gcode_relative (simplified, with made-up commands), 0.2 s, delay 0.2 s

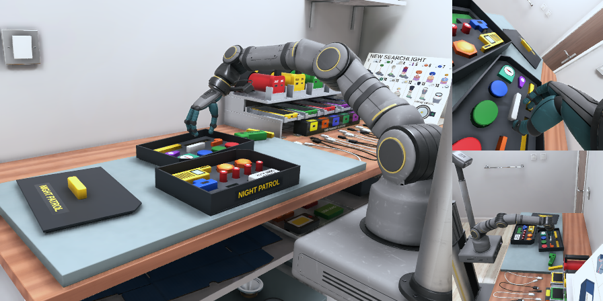R 604 43 87, 3 0 -100, 20 98 1, 35, tips 13 15 104, 18 63 105, 3 64 106. Base. Camera -226 747 360, 69 -66 -29, -68 -73 4

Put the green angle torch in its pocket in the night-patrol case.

G91 G1 X0.2 Y-0.1 Z-0.6 A0.0 B0.0 C0.0 S35.6
